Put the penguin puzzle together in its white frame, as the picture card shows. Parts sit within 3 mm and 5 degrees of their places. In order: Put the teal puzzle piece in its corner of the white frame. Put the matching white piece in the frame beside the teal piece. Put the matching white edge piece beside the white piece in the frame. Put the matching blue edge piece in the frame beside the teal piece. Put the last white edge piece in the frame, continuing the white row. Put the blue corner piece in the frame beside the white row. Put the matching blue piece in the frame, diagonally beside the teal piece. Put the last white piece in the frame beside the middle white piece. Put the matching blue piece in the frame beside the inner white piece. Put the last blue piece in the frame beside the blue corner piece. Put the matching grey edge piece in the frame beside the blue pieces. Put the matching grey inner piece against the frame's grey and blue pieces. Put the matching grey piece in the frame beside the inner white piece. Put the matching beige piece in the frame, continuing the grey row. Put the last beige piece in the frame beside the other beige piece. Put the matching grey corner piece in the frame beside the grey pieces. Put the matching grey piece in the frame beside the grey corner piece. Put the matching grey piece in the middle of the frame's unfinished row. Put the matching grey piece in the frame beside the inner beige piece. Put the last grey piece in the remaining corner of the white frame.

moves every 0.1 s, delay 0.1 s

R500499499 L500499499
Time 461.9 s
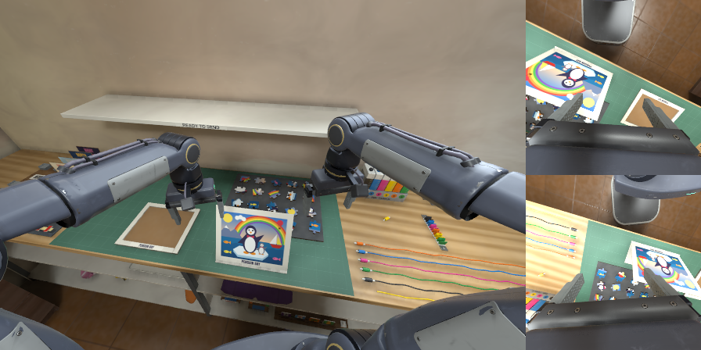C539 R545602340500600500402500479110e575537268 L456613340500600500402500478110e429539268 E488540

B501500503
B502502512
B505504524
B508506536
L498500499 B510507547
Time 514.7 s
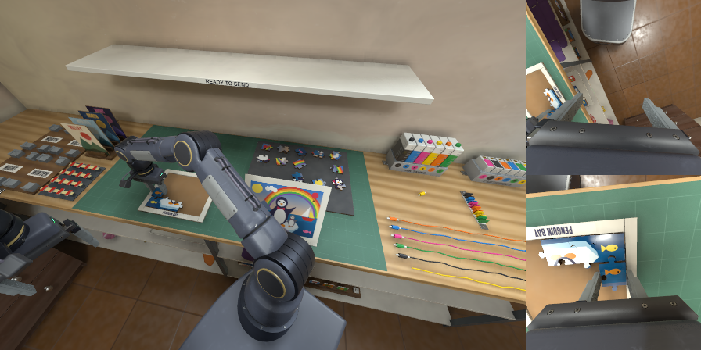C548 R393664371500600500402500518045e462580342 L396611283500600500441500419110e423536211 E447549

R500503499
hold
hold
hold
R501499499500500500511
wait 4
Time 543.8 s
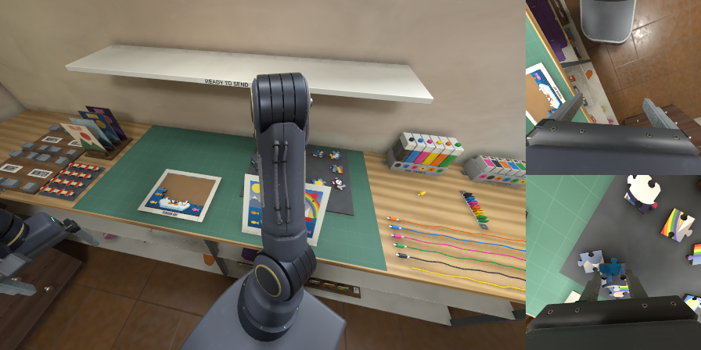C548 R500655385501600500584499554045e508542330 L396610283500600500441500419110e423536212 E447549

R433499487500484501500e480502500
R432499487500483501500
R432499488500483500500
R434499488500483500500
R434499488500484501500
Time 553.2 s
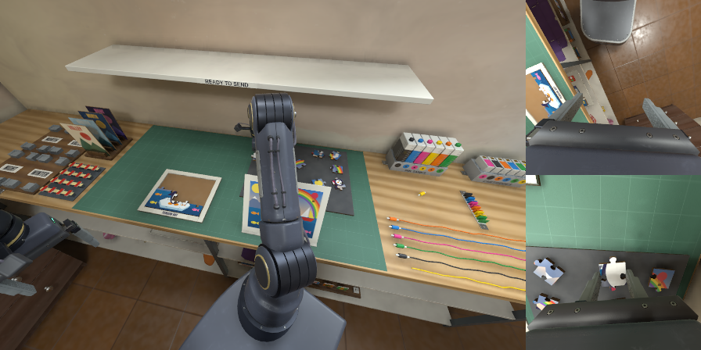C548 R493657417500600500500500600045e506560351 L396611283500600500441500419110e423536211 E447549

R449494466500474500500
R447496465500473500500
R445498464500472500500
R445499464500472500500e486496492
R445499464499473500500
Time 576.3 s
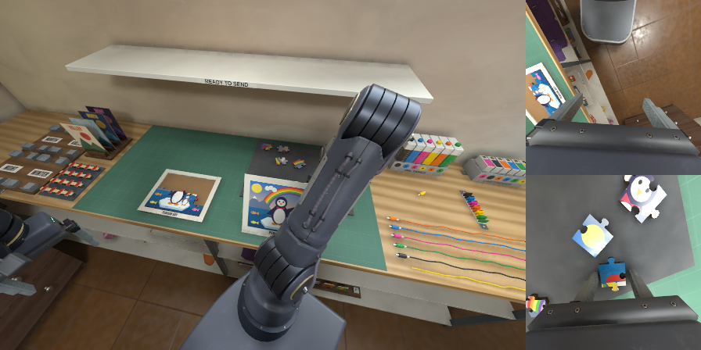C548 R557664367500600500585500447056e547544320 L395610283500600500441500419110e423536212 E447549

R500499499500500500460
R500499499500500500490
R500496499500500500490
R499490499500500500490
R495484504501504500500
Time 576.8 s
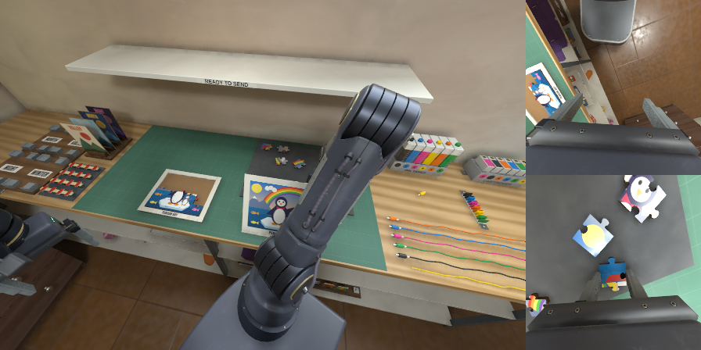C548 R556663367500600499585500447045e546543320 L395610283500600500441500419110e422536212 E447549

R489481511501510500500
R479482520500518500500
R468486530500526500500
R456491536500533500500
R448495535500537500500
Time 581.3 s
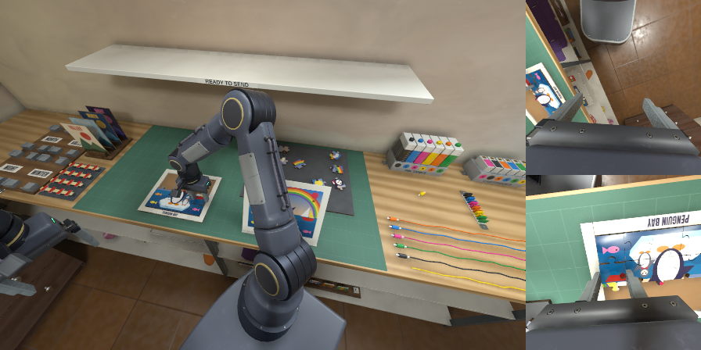C548 R438664363500600500402500519045e494554343 L396610283500600500441500419110e423536211 E447549

R500499499500499500512
hold
hold
hold
hold
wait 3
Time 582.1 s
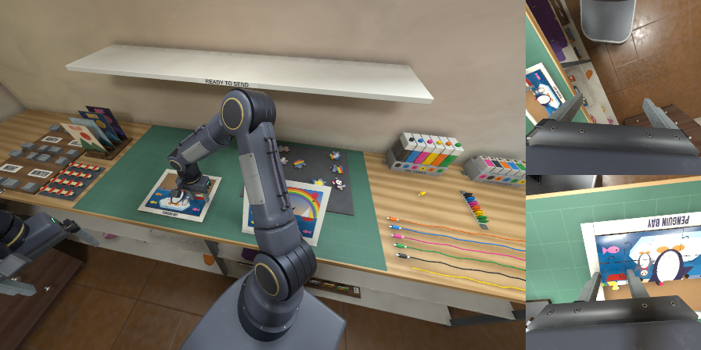C548 R438664363500600500402500519055e494554343 L396610283500600500441500419110e423536211 E447549

R500496499
R501491499500501500500
R506485501500503500500
R515482505500506500500
R527484510500510500500
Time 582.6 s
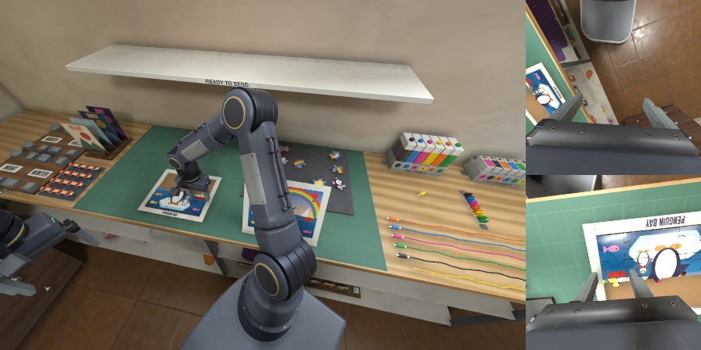C548 R439661363500600500402500520057e496553341 L396611283500600500441500419110e423536211 E447549

R539488514500515500500
R549491517500519500500
R555494520500521500500
R558497521500523500500
R557499521500522500500
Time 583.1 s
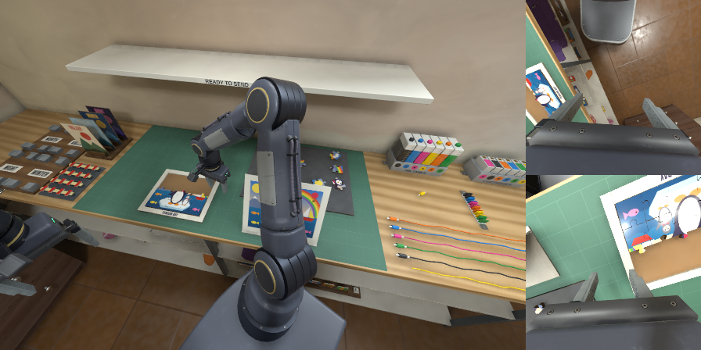C548 R459655371500600500412500547057e509546337 L396610283500600500441500419110e423536211 E447549

R555499520501521500500
R552499518501520500500
R543499515500517499500
R533499512500513499500e511501500
R522499508500509500500
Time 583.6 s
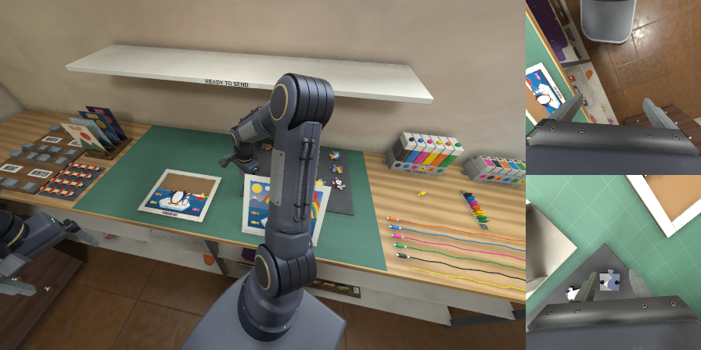C548 R486655382500600500434500575057e519544333 L396610283500600500441500419110e423536211 E447549

R513499503500505500500
R506499501
hold
hold
hold
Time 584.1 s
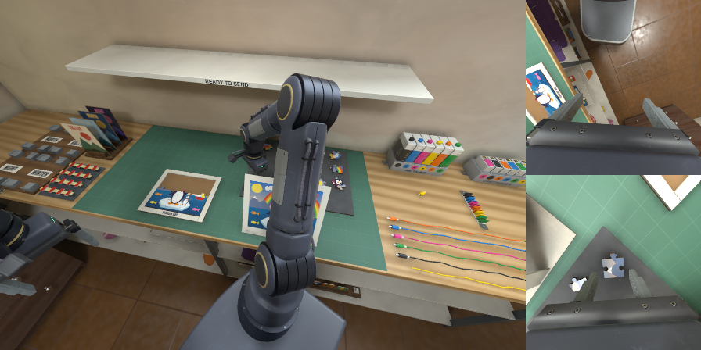C548 R493655384500600500441500581057e521544333 L396610283500600500441500419110e423536211 E447549

hold
hold
R499500498
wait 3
R501504499
R501510499
R501515499
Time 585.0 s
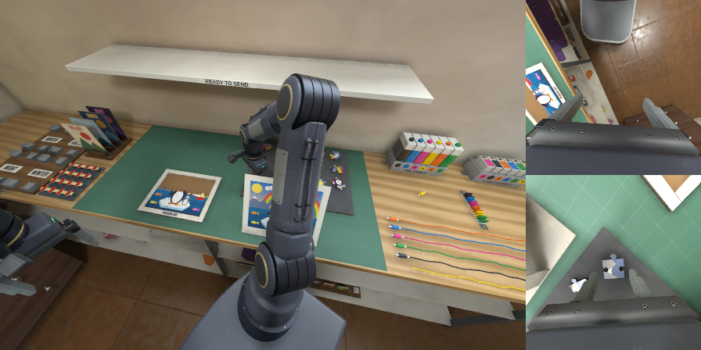C548 R492656384500600500441500581057e521544334 L396610283500600500441500419110e423536211 E447549

R500515500
R500513499
R500511499
R500507499
R500503499
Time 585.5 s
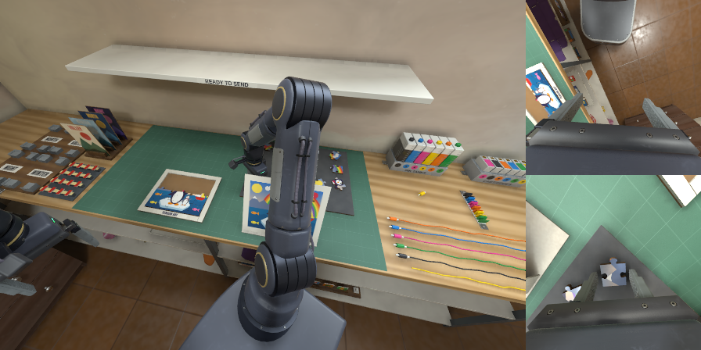C548 R492663384500600500441500581057e519547338 L396610283500600500441500419110e423536211 E447549

hold
hold
R500499499500500500460
R500499499500500500460
R500499499501500500460
hold
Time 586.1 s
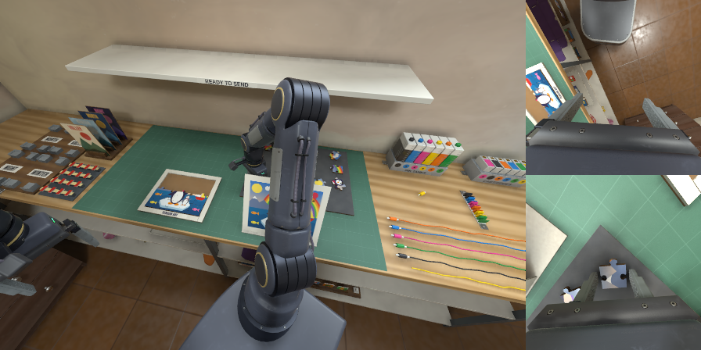C548 R492665384500600500441500581056e519548339 L396610283500600500441500419110e423536211 E447549

R501499499500500500460
R501499499500500500490
R500498499500500500490
R499493499500500500490
R497486499500498500500
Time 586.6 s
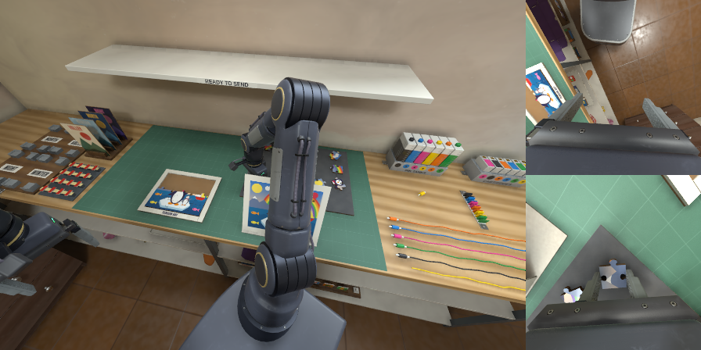C548 R492664384500600500441500581045e519548339 L396610283500600500441500419110e423536211 E447549

R490482499500493500500
R480481499500486500500
R465484498500476500500
R454488498500468500500
R444492498500462500500
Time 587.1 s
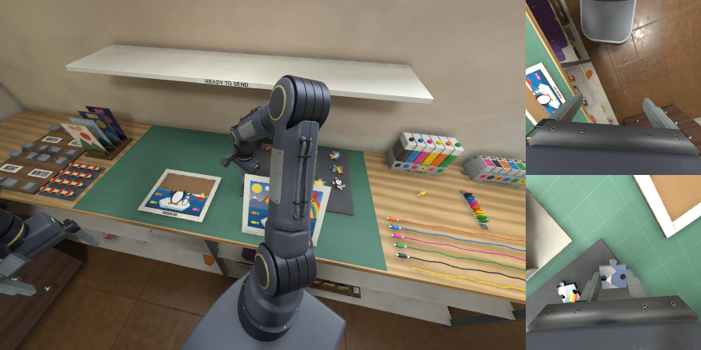C548 R481656384500600500422500563045e518546336 L396610283500600500441500419110e423536211 E447549

R440496498500459500500
R438498497500458501500
R437499497500457501500e474520520
R439499498500459501500e472523520
R439499498500459500500e468525518
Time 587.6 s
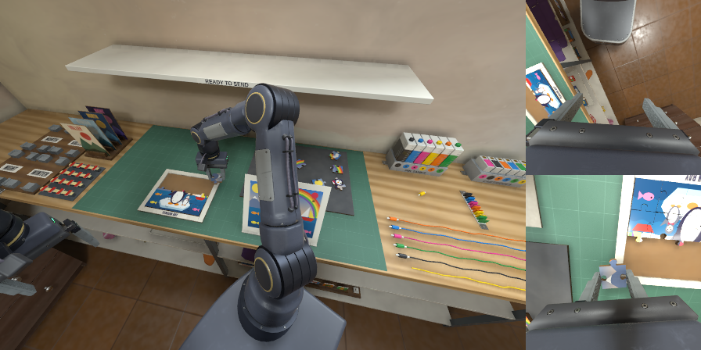C548 R450655383500600499400500493045e506553344 L396611283500600500441500419110e423536211 E447549

R438499498501458500500
R439499498501457501500
R440501498500458501500
R440502498500458500500
R444505498501462500500
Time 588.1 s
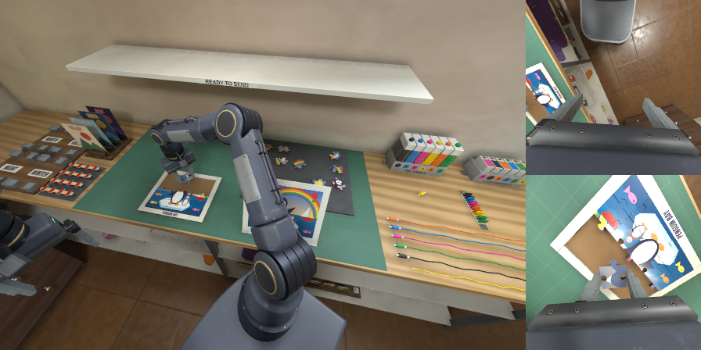C548 R418655382500600499433500426045e487568351 L396611283500600500441500419110e423536211 E447549

R449508498501465501500
R461509499501473501500
R472508499500480501500
R483506499500487500500
R491504499500493500500
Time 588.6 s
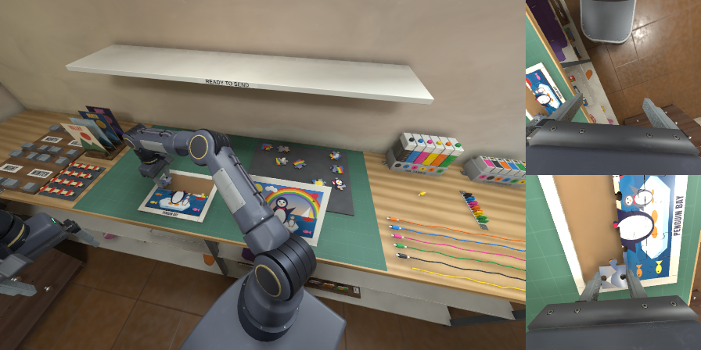C548 R396660381500600499478499402045e467584350 L396611283500600500441500419110e423536211 E447549

hold
R500500500
hold
hold
R501499499
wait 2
R502499499
hold
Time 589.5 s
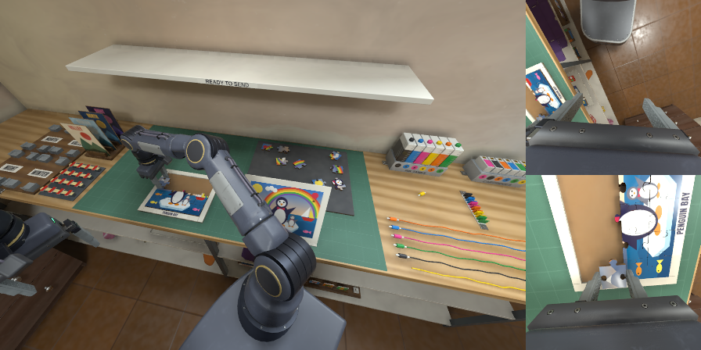C548 R395661381500600499481499402045e465587349 L396611283500600500441500419110e423536211 E447549

hold
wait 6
R501501500
R501504500501499500500
R501508500
R501509499
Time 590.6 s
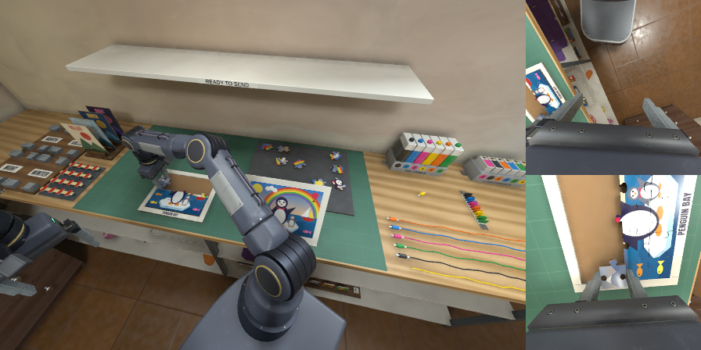C548 R395661382500600500482500402045e465587349 L396611283500600500441500419110e423536211 E447549

R501506499
hold
hold
hold
R501499499500500500511
hold
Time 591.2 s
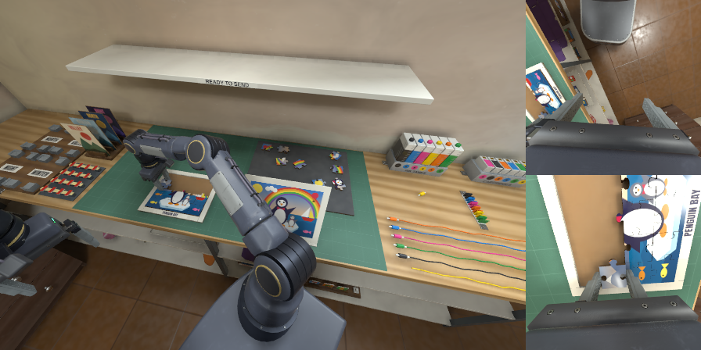C548 R395664381500600500482500402045e465588349 L396611283500600500441500419110e423536211 E447549

hold
hold
R501496499
R502490499
R508485499500498501500
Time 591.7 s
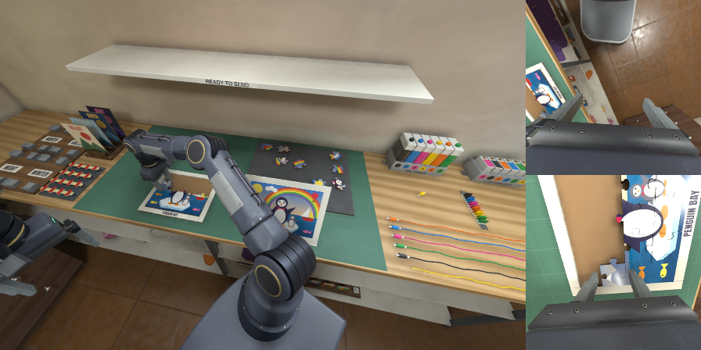C548 R395663381500600500482500402056e465588349 L396611283500600500441500419110e423536211 E447549

R517483498500495501500
R531484498500492500500e530477509
R544487496500488500500e542473511
R556491496500484500500
R564494494500482500500
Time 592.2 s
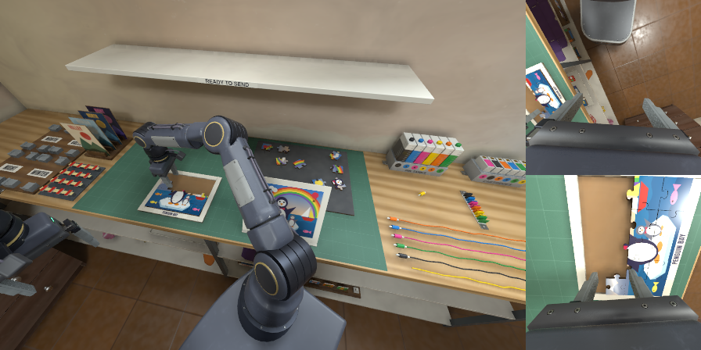C548 R410656381500600500496500400056e478577353 L396610283500600500441500419110e423536211 E447549

R567496494499482499500
R568498494499481499500
R567499494499481500500
R567500494500482500500
R566499494500482500500e547481486
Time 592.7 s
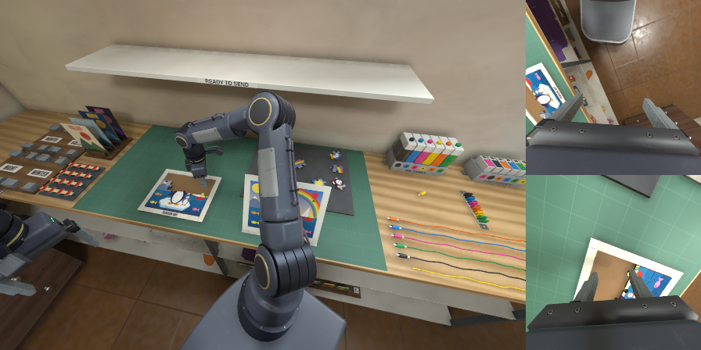C548 R444655379499600500530500405056e506562352 L396610283500600500441500419110e423536211 E447549

R565499494500481499500e544483483
R565499495500481499500
R565499494500482500500
R567499494499482500500
R565499494499482500500
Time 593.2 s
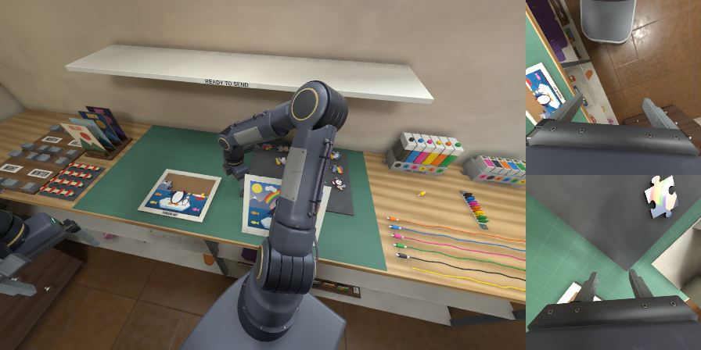C548 R479655377499600500560501420056e529551341 L396611283500600500441500419110e423536211 E447549

R562500495500482499500
R559499495500483499500
R549499495500486500500
R538499497500489500500
R526499497500492499500
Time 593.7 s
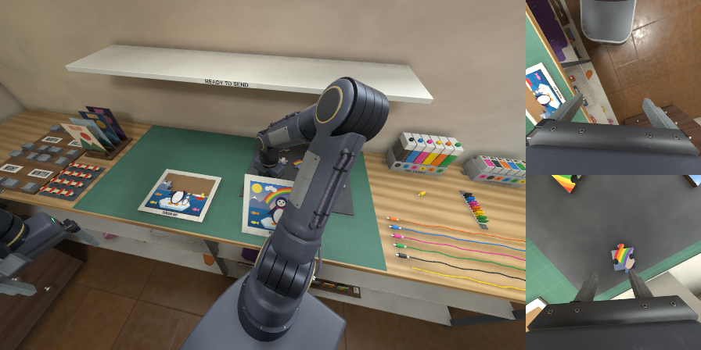C548 R508655375499600500580500440056e538544327 L396611283500600500441500419110e423536212 E447549

R514499498
R507499499500498500500
hold
hold
hold
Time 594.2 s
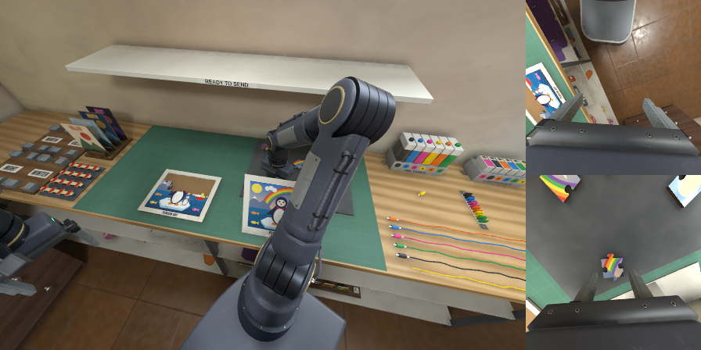C548 R514655375500600500583500445056e539542324 L396611283500600500441500419110e423536212 E447549

hold
hold
hold
R499499498
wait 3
R500505500
R500511500
R501515500
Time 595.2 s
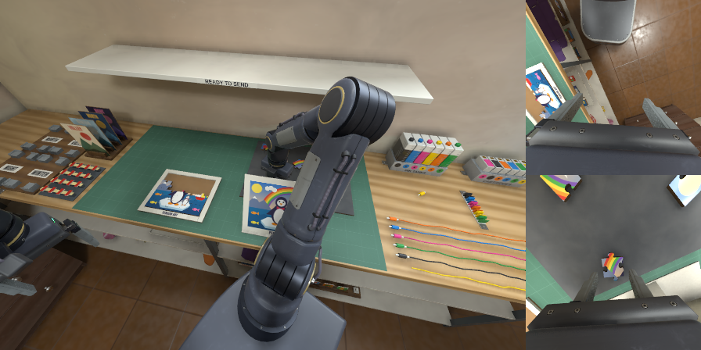C548 R513656375500600500583500445056e539543325 L396611283500600500441500419110e423536212 E447549

R501515499
R500514499
R500511499
R500506499
R500503499
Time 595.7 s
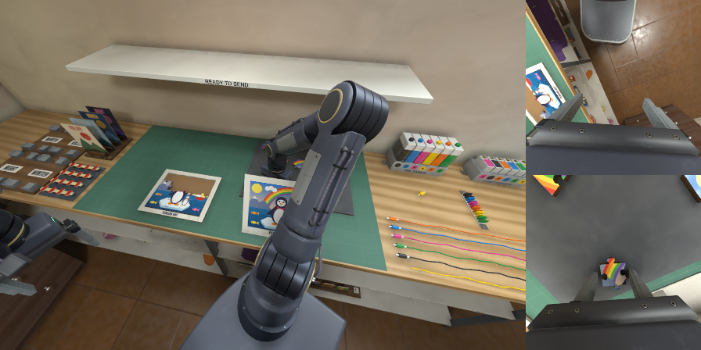C548 R513664375500600499583500445056e541547330 L396611283500600500441500419110e423536211 E447549

hold
hold
hold
R501499498501500500460
R501499499500500500460
R501499499500500500460
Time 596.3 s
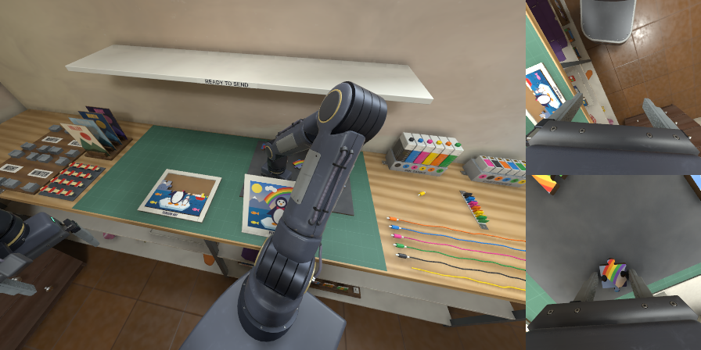C548 R513665375500600500583500445056e541547331 L396611283500600500441500419110e423536212 E447549

R500499499
R500499498500500500460
R500499499500500500490
R499495499500500500490
R499489499500500500490
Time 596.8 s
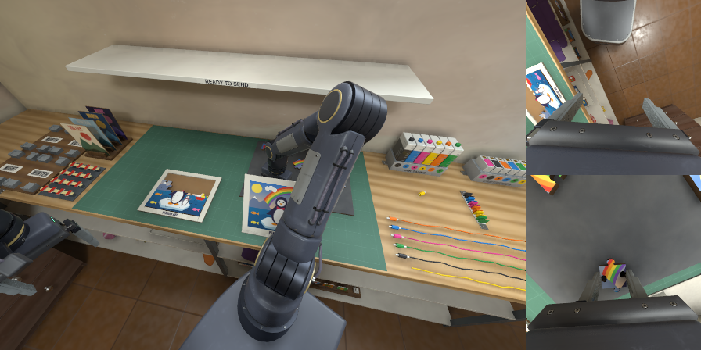C548 R514665375500600500583500445045e541547331 L396611283500600500441500419110e423536212 E447549

R493484499
R484481500501498500500
R469482501501496500500e496499500
R455486501500495500500
R443491502499494500500
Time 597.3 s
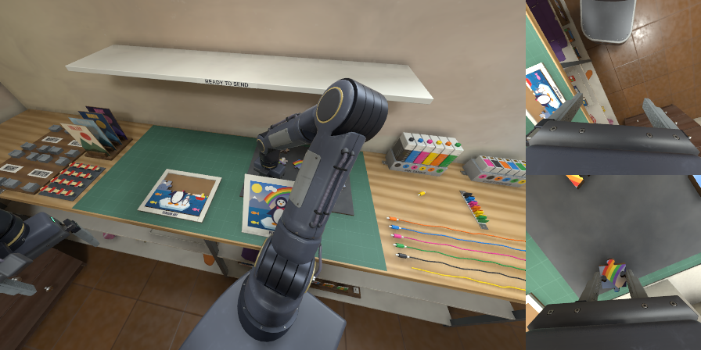C548 R504657376500600500585500448045e539545328 L396611283500600500441500419110e423536212 E447549

R436494502500493500500
R434497502500493500500
R433498502500493501500
R432499503500493501500
R432499503501493501500
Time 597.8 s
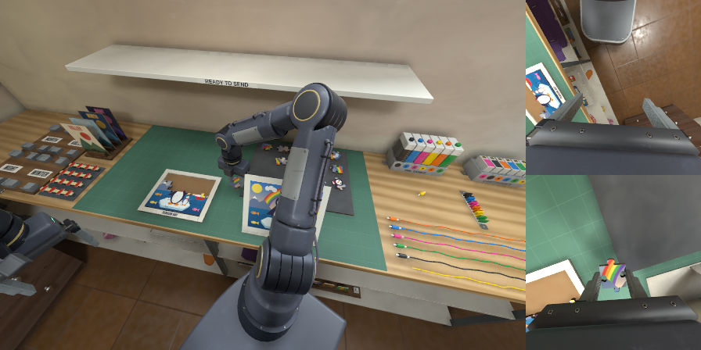C548 R471655377500600499591499459045e530553343 L396610283500600500441500419110e423536211 E447549

R432499503501493500500
R433499502501493500500
R432500502500492500500e452530520
R432501502500492501500
R435504503500493501500
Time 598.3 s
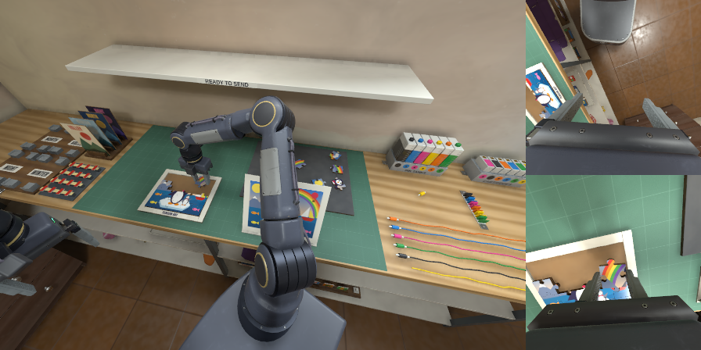C548 R435655378501600499596499471045e507566356 L396610283500600500441500419110e423536211 E447549

R441507502501494501500
R450509502501495501500
R463509502501496500500
R475508501501497500500
R485505500
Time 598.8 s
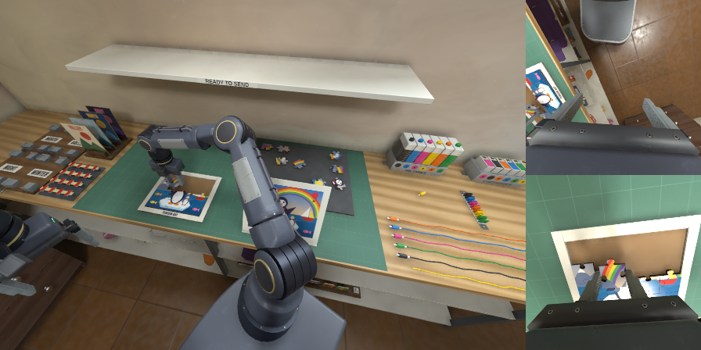C548 R409659379501600500598499481045e483581357 L396610283500600500441500419110e423536211 E447549

R495502500
hold
hold
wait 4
R501498500
hold
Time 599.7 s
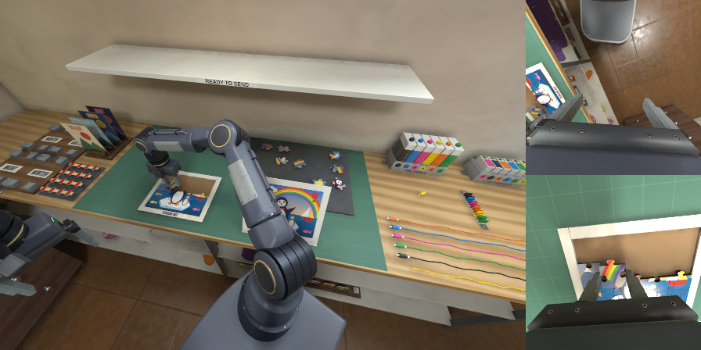C548 R406660379500600500598500481045e479583356 L396610283500600500441500419110e423536211 E447549

hold
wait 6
R500501499
R500504499
R500508499
R501510499
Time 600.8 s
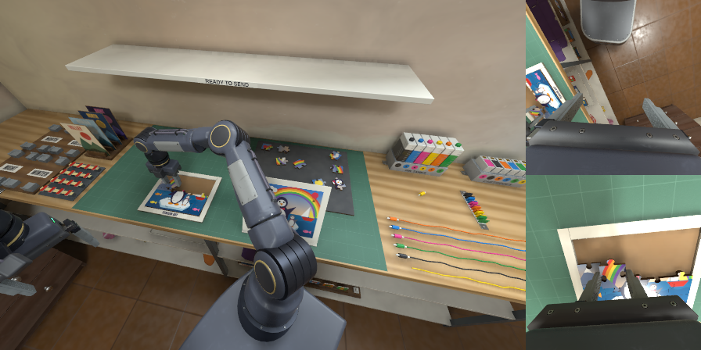C548 R406661380500600500598500481045e479584356 L396610283500600500441500419110e423536211 E447549

R501507499
hold
hold
R500499498500499500511
hold
hold
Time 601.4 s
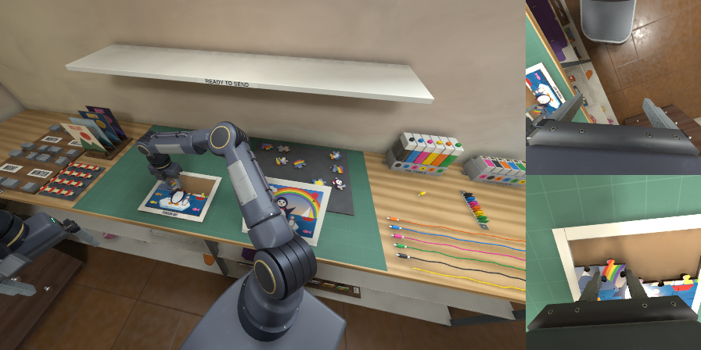C548 R406664380500600500598500482045e478585357 L396610283500600500441500419110e423536211 E447549

hold
hold
hold
R501498500
R501493500500501500500
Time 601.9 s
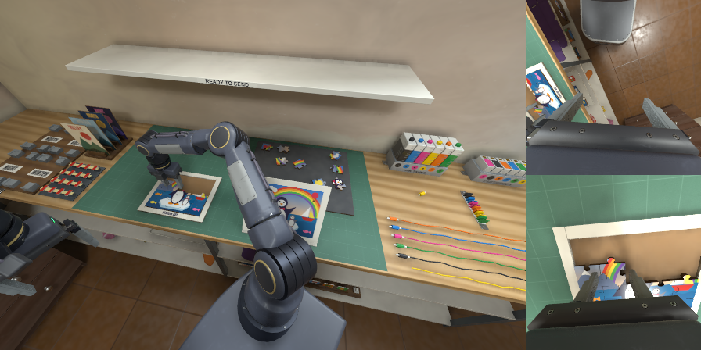C548 R406664379500600500598500482056e478585357 L396610283500600500441500419110e423536211 E447549

R503488500500503500500
R508483501500508500500
R516482503500514500500
R526485506500524500500e522486503
R535489509500533500500
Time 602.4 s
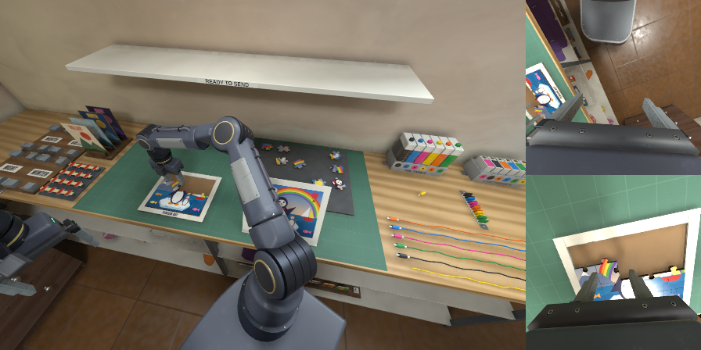C548 R410657381500600500595500468056e482581356 L396610283500600500441500419110e423536211 E447549

R541493511500539500500
R543496510500542500500
R545498509500544500500
R546499508500544500500
R546499508500544500500
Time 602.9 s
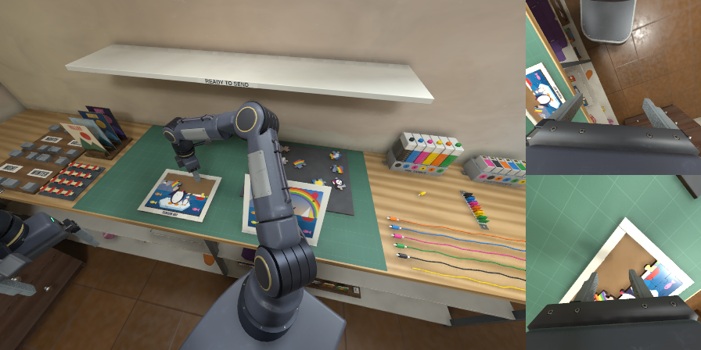C548 R432655386500600500549500413056e497570356 L396610283500600500441500419110e423536211 E447549

R547499508500544500500e528483493
R547499507500544500500
R546499506500544500500
R545499505500544500500
R545498504500543500500
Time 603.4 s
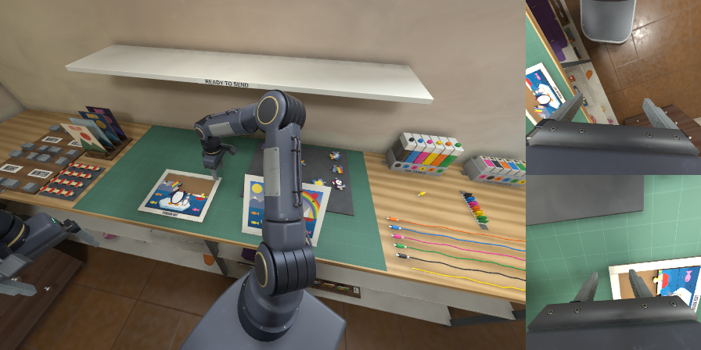C548 R456656391500600500472500404056e511560352 L396611283500600500441500419110e423536211 E447549

R547498503500544500500
R546499503499543500500
R546499502499543500500
R547499502500544500500
R546499501500543499500
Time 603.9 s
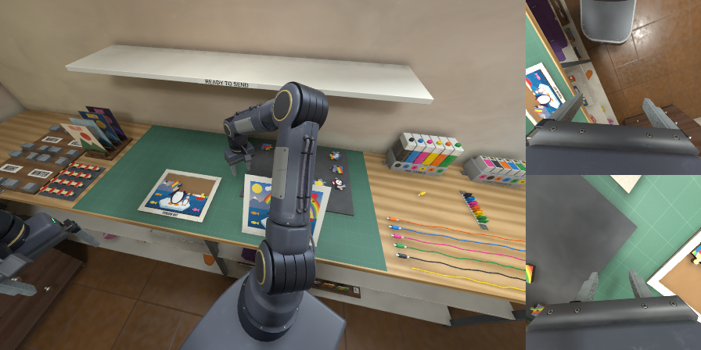C548 R480655393500600500412499453056e520553344 L396611283500600500441500419110e423536211 E447549

R547499500500544499500e513493488
R545499499500543500500
R547499499500544500500
R546499498500543500500
R547499497500544500500
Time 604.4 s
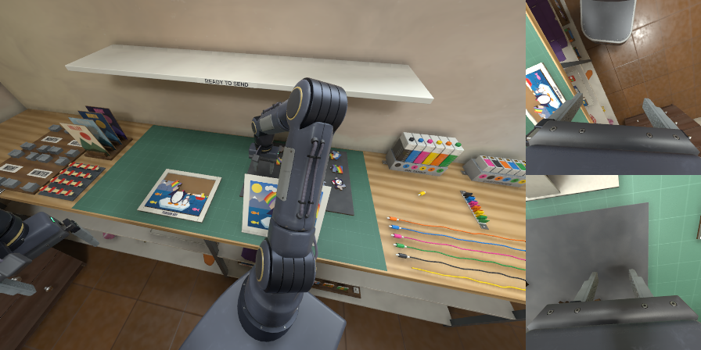C548 R504655394500600500404500530056e526548338 L396610283500600500441500419110e423536211 E447549

R547499497500544500500
R547499497500544499500
R546499496500543499500
R546499494500544500500
R545499494500543500500
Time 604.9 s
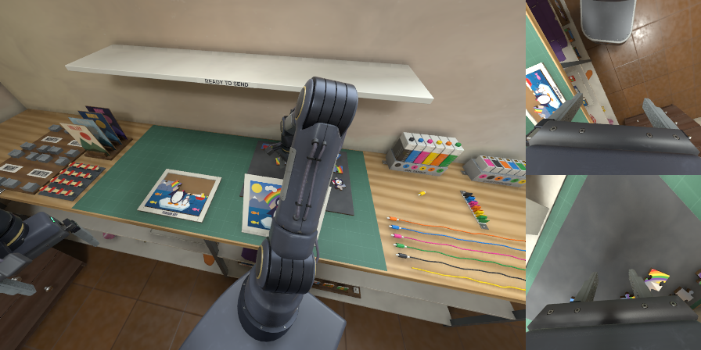C548 R528655393500600500455500589056e529546334 L396610283500600500441500419110e423536211 E447549

R546499494500543500500
R547499493500543499500
R546499492500544499500e509502500
R544499491501543500500
R546499490501544500500
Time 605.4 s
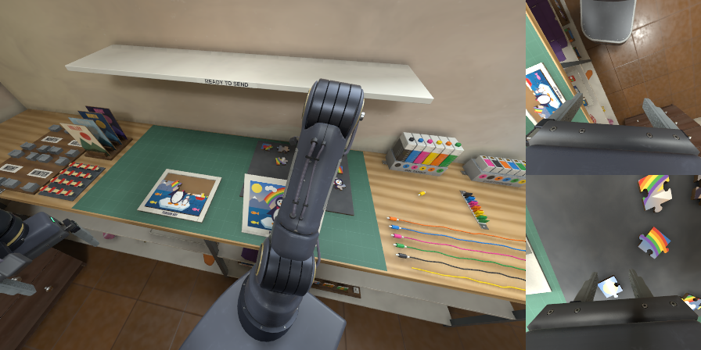C548 R552655390500600500532500595056e533546333 L396610283500600500441500419110e423536211 E447549

R545499490500543500500
R544499490500542500500
R542499490500540499500
R538498490500536499500
R530499492500528500500
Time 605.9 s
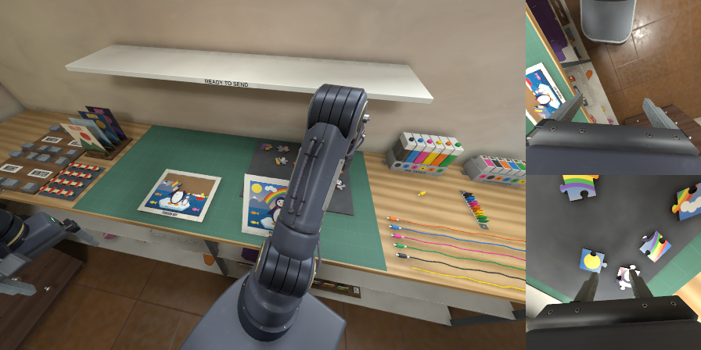C548 R575655386500600500589500546056e536549336 L395610283500600500441500419110e422536212 E447549

R521499494500520500500
R513499496500513500500
R507499497500507500500
hold
hold
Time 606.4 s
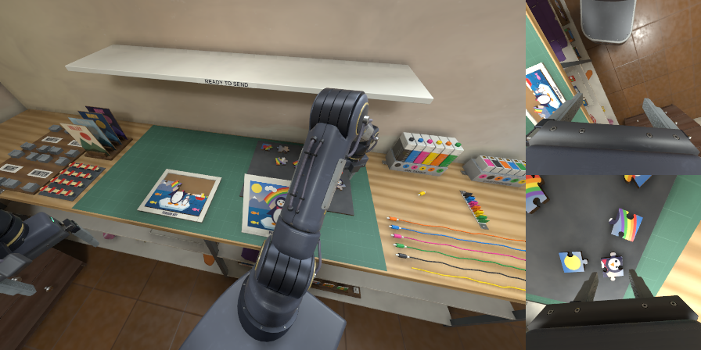C548 R583655384500600500598500520056e538552338 L395610283500600500441500419110e422536211 E447549

hold
hold
hold
R499499498
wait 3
R500505499
